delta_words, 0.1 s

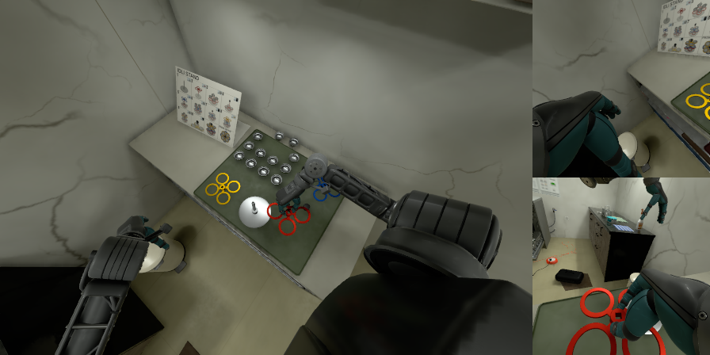R 85 680 196, 9 94 -33, -97 0 -25, 13, tips 15 25 124, 16 60 126, 6 45 63, -10 42 56. L -346 567 95, 0 100 0, 76 0 -64, 96, tips 15 12 123, 21 -106 124, 4 -106 125, -13 -107 122. Base. Camera 1674, 0 89 45, 100 0 0

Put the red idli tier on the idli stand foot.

R left 18 up 20 away 6 ccw 3 close 13t501517496i503483494m500500500r500500500 L right 0 tipaway 0 B500500500
